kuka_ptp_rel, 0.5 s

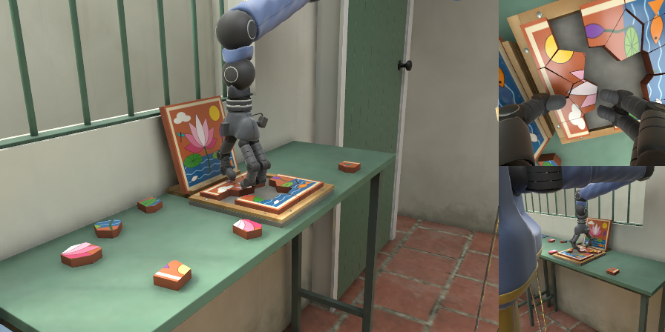R joints 96 51 -114 110 -70 -3 25, 696 -328 840, 1 1 -100, -53 85 0, 50, tips 0 -37 160, 15 36 163, -15 36 162. Torso joints 712. Base. Camera 753 712 1189, -7 -96 -28, -100 8 -2

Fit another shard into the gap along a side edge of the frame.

PTP_REL {A1 -0.03, A2 -8.46, A3 2.34, A4 -2.81, A5 -1.57, A6 2.26, A7 19.57}
GRIP(52.3)
